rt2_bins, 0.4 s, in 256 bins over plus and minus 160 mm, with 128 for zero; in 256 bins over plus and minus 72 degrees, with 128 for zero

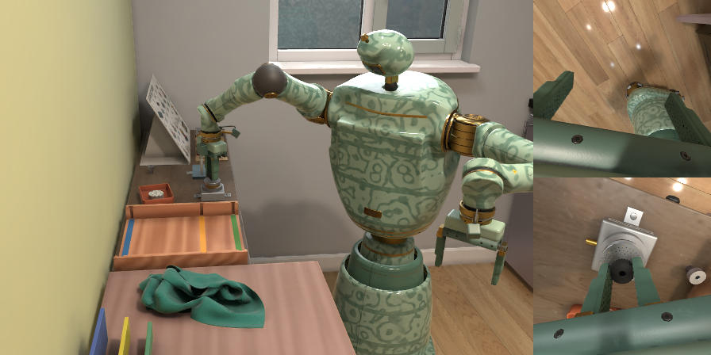R 349 -491 79, -1 0 -100, 28 96 -1, 25. L 538 390 139, 0 0 -100, 0 -100 0, 110. Camera 1647 638 779, -76 -53 -38, -58 81 2

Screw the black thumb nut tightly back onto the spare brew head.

0 128 128 125 128 128 128 253 128 128 128 128 128 128 0
